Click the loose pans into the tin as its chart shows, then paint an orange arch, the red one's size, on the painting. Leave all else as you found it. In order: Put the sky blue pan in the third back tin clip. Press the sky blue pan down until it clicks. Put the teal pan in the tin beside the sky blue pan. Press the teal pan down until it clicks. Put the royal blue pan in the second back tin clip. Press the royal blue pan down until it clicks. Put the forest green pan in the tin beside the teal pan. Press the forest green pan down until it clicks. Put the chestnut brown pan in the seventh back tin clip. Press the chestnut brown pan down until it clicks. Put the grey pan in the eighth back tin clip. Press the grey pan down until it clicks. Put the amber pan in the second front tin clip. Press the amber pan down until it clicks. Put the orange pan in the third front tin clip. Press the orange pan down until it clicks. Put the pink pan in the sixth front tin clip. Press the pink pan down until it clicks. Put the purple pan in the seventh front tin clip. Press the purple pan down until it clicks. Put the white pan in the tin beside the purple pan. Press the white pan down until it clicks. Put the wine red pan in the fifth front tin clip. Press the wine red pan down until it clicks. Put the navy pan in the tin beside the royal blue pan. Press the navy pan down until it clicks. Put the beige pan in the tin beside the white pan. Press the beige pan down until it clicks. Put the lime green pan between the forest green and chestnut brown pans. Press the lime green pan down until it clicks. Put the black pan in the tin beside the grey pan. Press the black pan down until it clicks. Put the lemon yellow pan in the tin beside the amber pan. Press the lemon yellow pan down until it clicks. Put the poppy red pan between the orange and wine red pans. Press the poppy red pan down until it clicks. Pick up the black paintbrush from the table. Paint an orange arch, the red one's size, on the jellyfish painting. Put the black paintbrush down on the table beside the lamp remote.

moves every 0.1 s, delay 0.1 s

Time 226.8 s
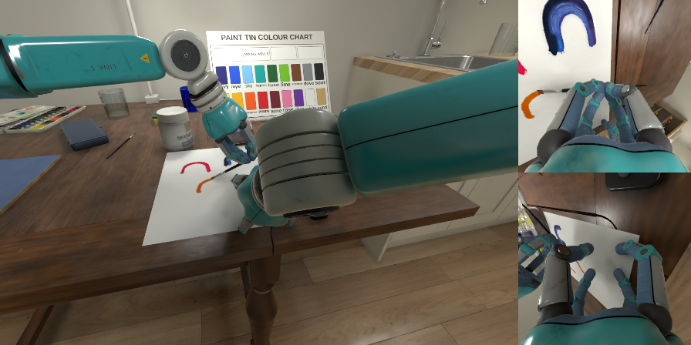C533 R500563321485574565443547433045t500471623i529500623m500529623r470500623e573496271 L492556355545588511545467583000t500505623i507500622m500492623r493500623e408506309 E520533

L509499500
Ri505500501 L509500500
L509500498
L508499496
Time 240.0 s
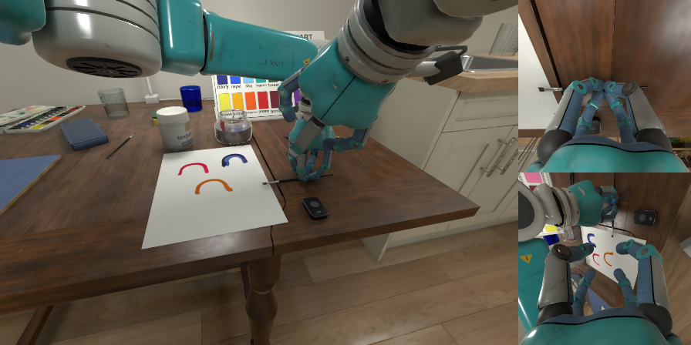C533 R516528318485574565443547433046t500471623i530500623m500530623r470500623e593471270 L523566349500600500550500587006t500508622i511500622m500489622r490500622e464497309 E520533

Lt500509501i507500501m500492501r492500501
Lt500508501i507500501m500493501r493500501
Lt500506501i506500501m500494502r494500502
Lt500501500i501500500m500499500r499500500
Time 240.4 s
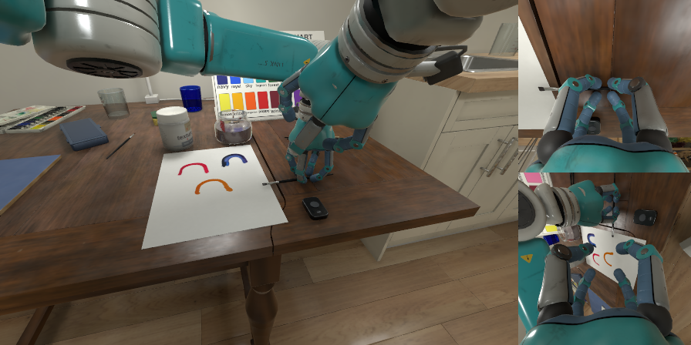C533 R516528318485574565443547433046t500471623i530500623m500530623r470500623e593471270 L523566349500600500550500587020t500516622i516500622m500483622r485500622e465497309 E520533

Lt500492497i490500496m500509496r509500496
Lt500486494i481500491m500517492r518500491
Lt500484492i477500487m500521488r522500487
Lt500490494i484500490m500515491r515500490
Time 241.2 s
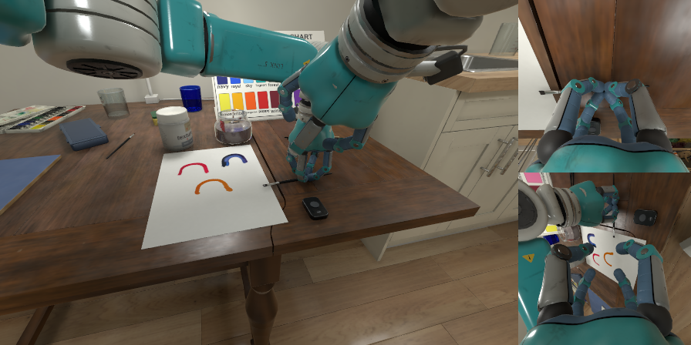C533 R516528318485574565443547433046t500471623i530500623m500530623r470500623e593471270 L523566349500600500550500587005t500508620i509500620m500490620r492500620e465497309 E520533

L500496500t500501500i498500499m500502499r501500499
L500494499t500507503i505500502m500495502r494500502
L499489499t500512503i512500503m500489503r487500503
L499482499t500512503i513500503m500488503r487500503
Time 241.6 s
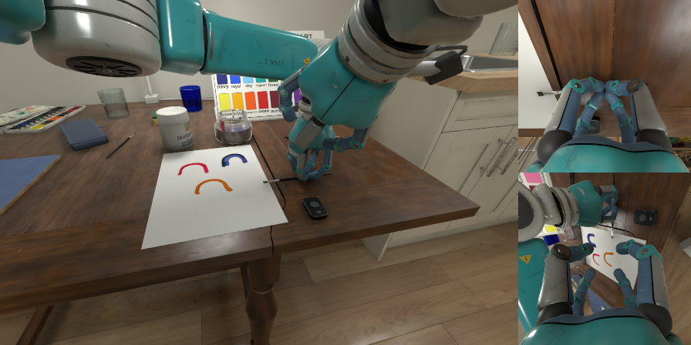C533 R516528317485574565443547433046t500471623i530500623m500530623r470500623e593471270 L522564349500600500550500587014t500514622i513500621m500487621r487500621e464496310 E520533

L499469499i509500502
L500457499m500496501
L500452499
L499454499
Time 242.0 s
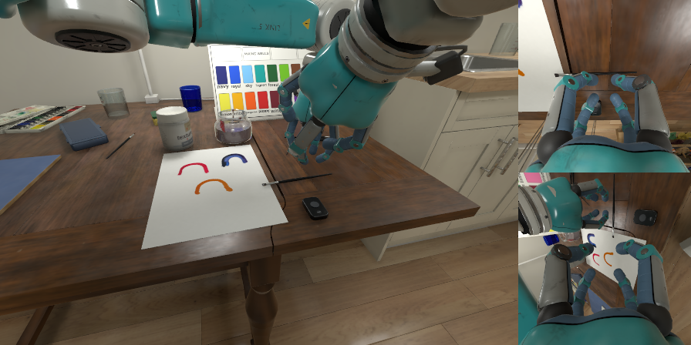C533 R516528317485574565443547433046t500471623i530500623m500530623r470500623e593471270 L523548349501600500550499587030t500522623i521500623m500478623r478500623e460489314 E520533

L499463500
L500472499
L500485499
hold
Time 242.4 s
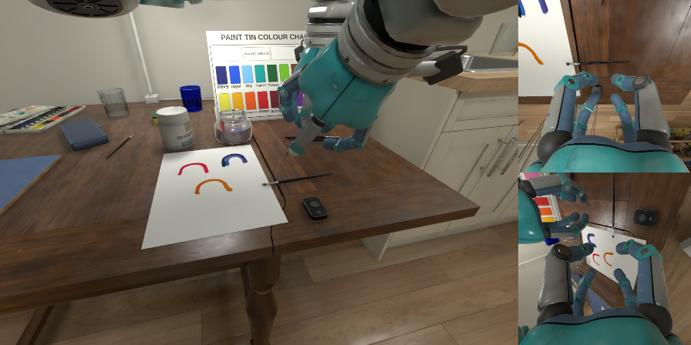C533 R516528318485574565443547433046t500471623i530500623m500530623r470500623e593471270 L523536349501600500550499587030t500522623i521500623m500478623r478500623e459483316 E520533

hold
hold
hold
hold
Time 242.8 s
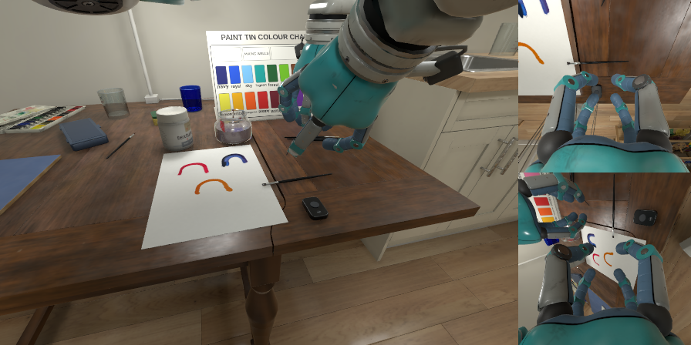C533 R516528317485574565443547433046t500471623i530500623m500530623r470500623e593471270 L523536349501600500550500587030t500522623i521500623m500478623r478500623e459483316 E520533

hold
hold
hold
hold
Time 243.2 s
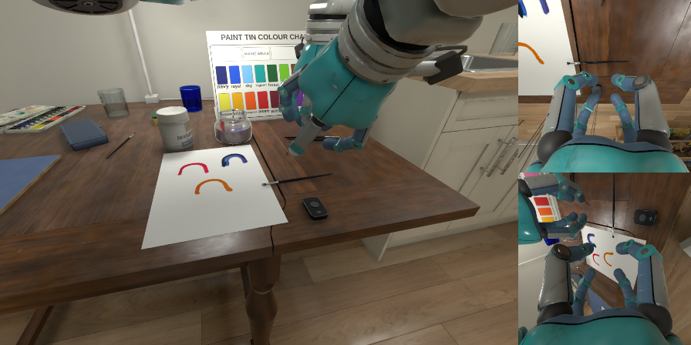C533 R516528317485574565443547433046t500471623i530500623m500530623r470500623e593471270 L523536349501600500550500587030t500522623i521500623m500478623r478500623e459483316 E520533

hold
hold
hold
hold
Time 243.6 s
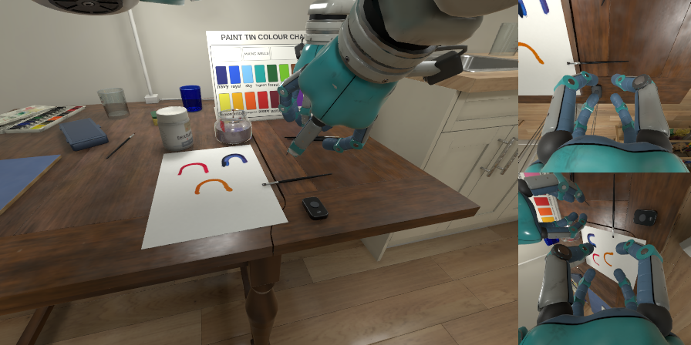C533 R516528317485574565443547433046t500471623i530500623m500530623r470500623e593471270 L523536349501600500550500587030t500522623i521500623m500478623r478500623e459483316 E520533

hold
hold
hold
hold
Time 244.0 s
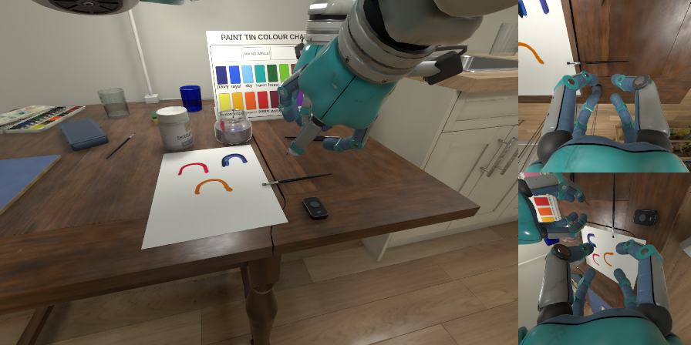C533 R516528317485574565443547433046t500471623i530500623m500530623r470500623e593471270 L523536349501600500550500587030t500522623i521500623m500478623r478500623e459483316 E520533

hold
hold
hold
hold
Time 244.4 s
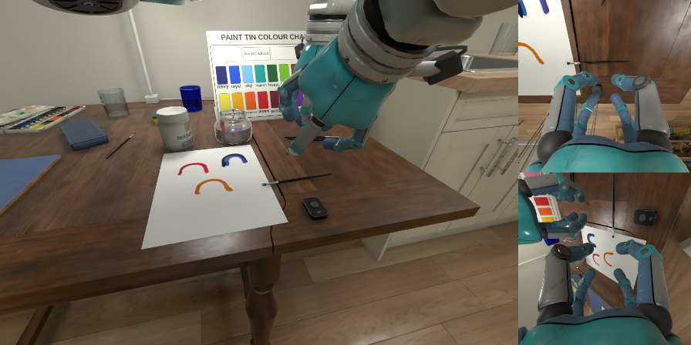C533 R516528317485574565443547433046t500471623i530500623m500530623r470500623e593471270 L523536349501600500550500587030t500522623i521500623m500478623r478500623e459483316 E520533

done
